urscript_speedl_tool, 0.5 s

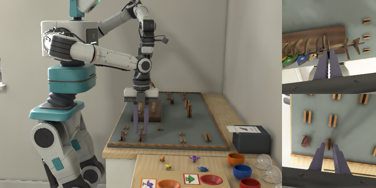R 4 413 1279, 0 100 0, 100 0 -7, 24. L 32 274 1620, 0 100 0, -7 0 -100, 6. Base. Camera 466, 0 20 98, 100 -1 0

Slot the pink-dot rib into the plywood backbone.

speedl(in_tool([0.000, 0.000, 0.019, 0.00, 0.00, 0.00]), a=5) # right
rq_move(207) # right
speedl(in_tool([0.000, 0.002, 0.043, 0.00, 0.00, 0.00]), a=5) # left
rq_move(255) # left
set_base([0.000, 0.000, 0.000])
